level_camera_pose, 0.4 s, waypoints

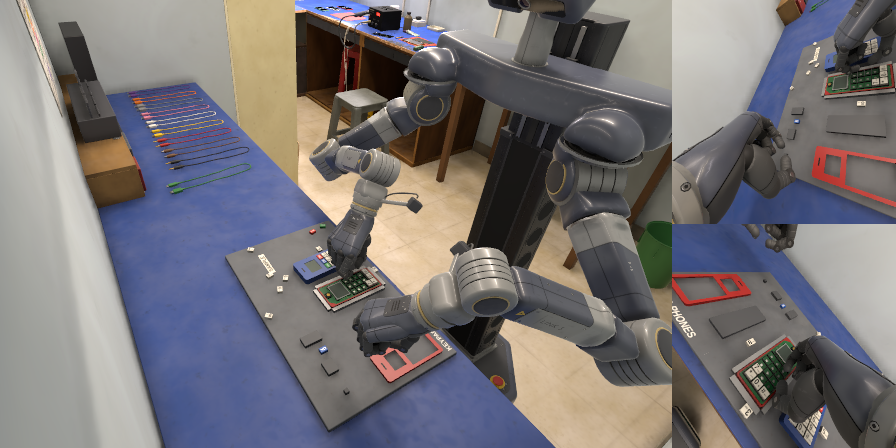R 64 636 649, 3 100 0, -58 2 -82, 6, tips 18 32 106, 18 62 108, 7 43 74, -10 40 66, -21 39 59. L 99 569 408, 0 100 0, 95 0 -30, 4, tips 18 -33 107, 18 -61 108, 7 -44 74, -10 -40 66, -21 -39 60. Base. Camera 673, 3 61 79, 100 -4 0
R516659412503600500442502418006t500500500i500500500m500500500r500500500l500500500 L525642352500600500595500470004t500500500i500500500m500500500r500500500l500500500 B500500500

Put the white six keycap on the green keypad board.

R502659412502600501507501400006m500500499r500500501l500501499 Li501501500l500499499
